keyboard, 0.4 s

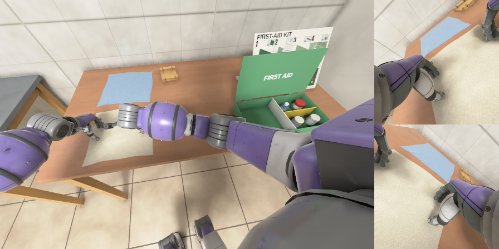R -208 524 363, 0 100 0, -17 0 99, 50, tips 15 14 124, 24 79 126, 6 80 125, -10 40 67. L -400 525 328, 0 100 0, 17 0 -99, 50, tips 15 -14 124, 24 -79 125, 6 -79 126, -10 -40 66. Base. Head -25 55. Camera 545, 0 82 57, 100 0 0

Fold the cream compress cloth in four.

R> f6 w1 x1 L> f5 w2
